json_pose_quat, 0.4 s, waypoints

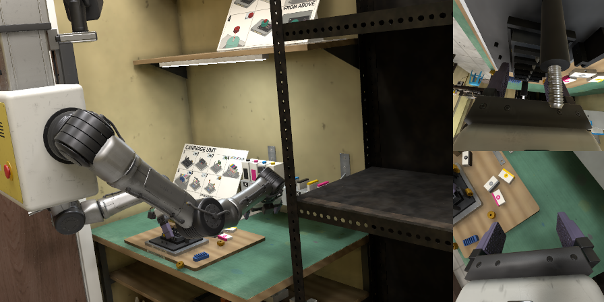R 669 -39 134, 25 66 -71, 94 -35 1, 94. L 477 190 64, 3 -44 -90, 100 8 0, 65. Base. Camera -376 -1344 678, 57 80 -20, 80 -59 -10
{"right": {"position": [0.669, -0.039, 0.134], "rotation": [0.217, -0.758, -0.528, -0.316], "gripper": 0.094}, "left": {"position": [0.477, 0.190, 0.064], "rotation": [0.165, 0.659, 0.718, -0.154], "gripper": 0.065}, "base": [0.000, 0.000, 0.000]}

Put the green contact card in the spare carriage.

{"left": {"position": [0.488, 0.215, 0.118], "rotation": [0.167, 0.658, 0.718, -0.157], "gripper": 0.026}}
